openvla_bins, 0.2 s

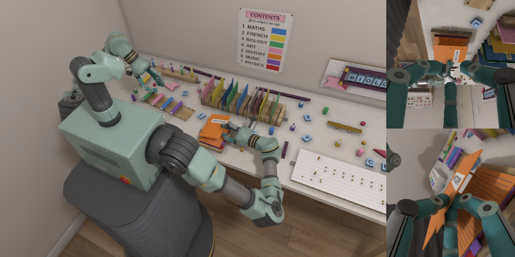R 142 -4 1163, -72 -36 59, 25 67 70, 0, tips 0 -10 146, 6 4 146, -6 4 146. L -156 -193 1120, 62 64 45, -3 -55 83, 29, tips 0 23 147, 19 -11 147, -20 -11 147. Base. Camera 996, -10 -63 -77

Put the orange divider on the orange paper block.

129 131 131 130 131 129 0 128 128 128 128 128 128 128 128 128 128 128 128 128 128 128 53 128 128 128 128 128 128 128 128 128 128 128 128
